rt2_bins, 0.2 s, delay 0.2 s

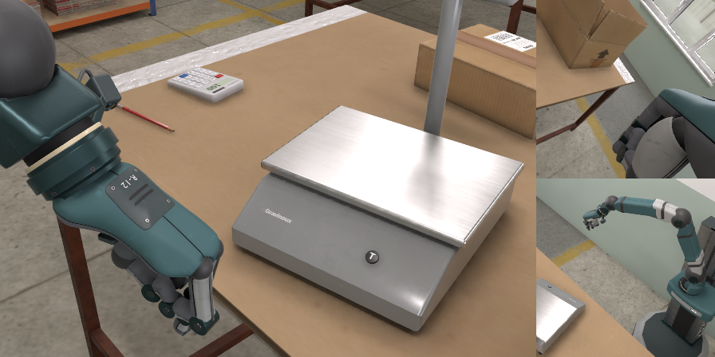R 307 -575 239, 0 0 -100, 38 -93 0, 0, tips 21 44 80, 17 49 125, 6 44 75. Camera 136 -887 605, 54 63 -56, 76 -65 0

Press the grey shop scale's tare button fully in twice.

0 161 136 118 121 114 129 255 128 128 128 128 128 128 128 128 128
